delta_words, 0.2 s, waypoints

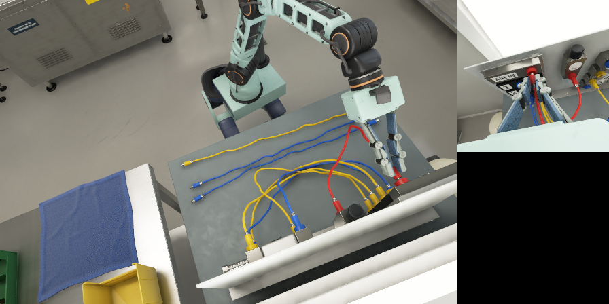R 245 618 245, 27 62 -74, -94 0 -35, 13. Camera 934, -17 88 44, 98 19 0

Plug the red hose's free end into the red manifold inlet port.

R right 4 down 2 near 15 tipnear 1 tipright 1 close 13
